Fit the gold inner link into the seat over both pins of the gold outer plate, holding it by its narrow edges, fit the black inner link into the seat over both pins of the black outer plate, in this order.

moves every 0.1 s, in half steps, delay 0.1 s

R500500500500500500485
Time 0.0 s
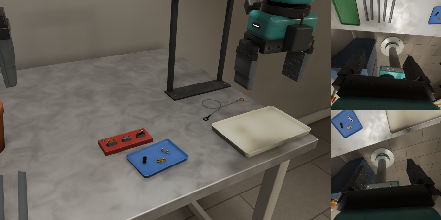C531 R550552365500600500592500540094 L450536317500600500592500540094

R490506501500492500500
R473516503501478503475
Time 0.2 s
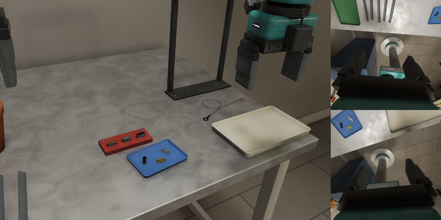C531 R550552365500600500591500540085 L450536317500600500592500540094

R455528507502464505500
R442536509503454506478
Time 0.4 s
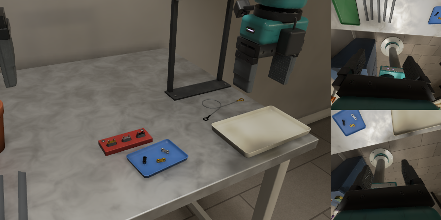C531 R546554365499600500587501550067 L450536317500600499592500540094

R432542510503446506500
R425544510503442506479
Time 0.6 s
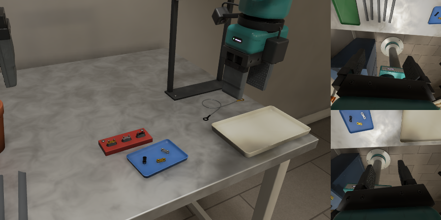C531 R539558366496600501575502566051 L450536317500600499592500540094

R425544510503440506500
R423546509502438508480
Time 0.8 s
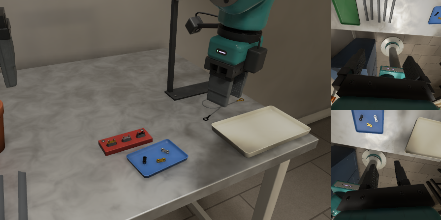C531 R531563368494600501559503581036 L450536317500600499592500540094

R425546510502440508500
R425546510505440507489
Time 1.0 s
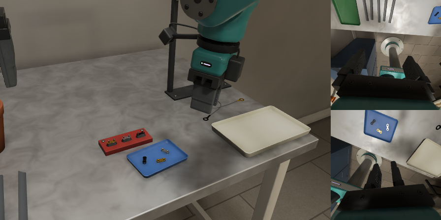C531 R523568369491600499538504592022 L450536317500600499592500540094

R426548509505440507500
R431550509502440508500
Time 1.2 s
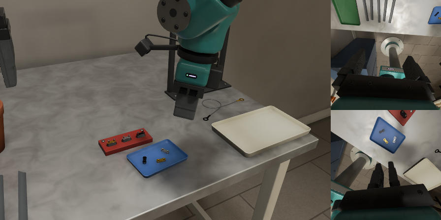C531 R514574370489599499516503599015 L450536317500600499592500540094

R443560507502440508500
R461572503502440508500
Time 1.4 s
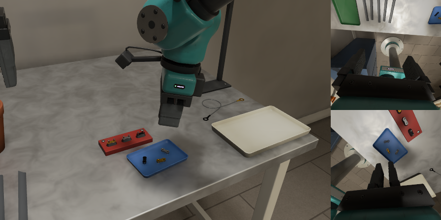C531 R507579371486599497493502600015 L450536317500600499592500540094

R481570501503454506500
R495564502502474504500
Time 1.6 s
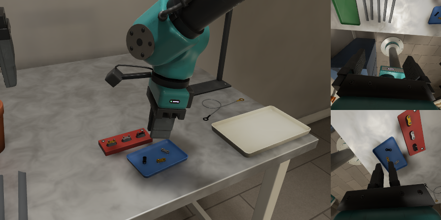C531 R504587371485599494472501596015 L450536317500600499592500540094

R500548500501488503500
R501536498
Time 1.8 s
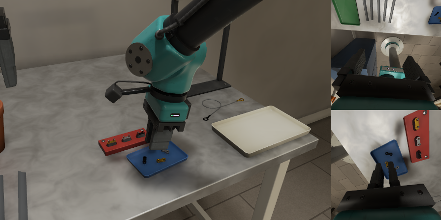C531 R503594371484598494465500594015 L450536317500600499592500540094

R500520500
hold
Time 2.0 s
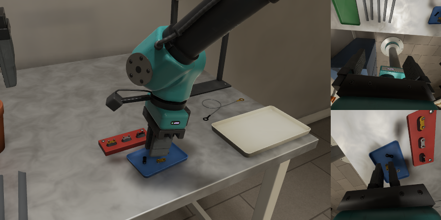C531 R503597371484598493464500593015 L450536317500600499592500540094

hold
hold
